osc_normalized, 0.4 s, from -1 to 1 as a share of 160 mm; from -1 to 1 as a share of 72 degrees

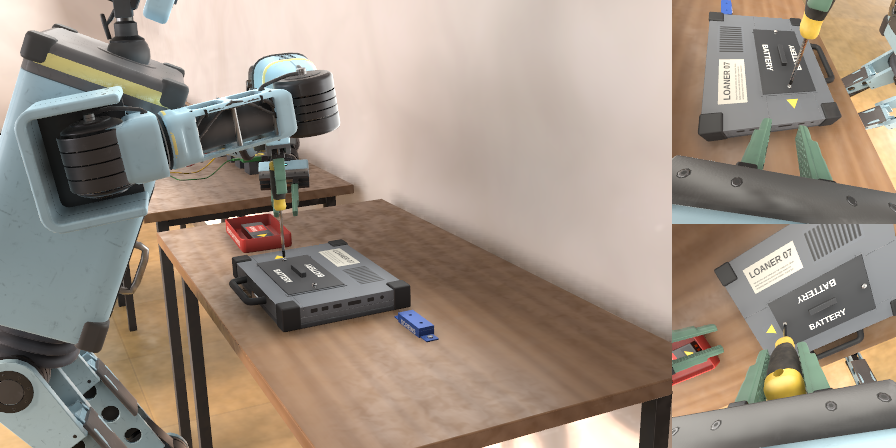R 359 153 205, 4 1 -100, -5 -100 -1, 33. L 381 279 119, -11 -76 -64, -99 15 -1, 30. Base. Camera 172 -1446 584, 18 94 -28, 98 -20 -5

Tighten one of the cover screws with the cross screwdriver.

[-0.006, 0.009, 0.000, 0.004, -0.008, 0.692, 1.00, 0.000, 0.000, 0.000, 0.000, 0.000, 0.000, 0.45, 0.000, 0.000, 0.000]
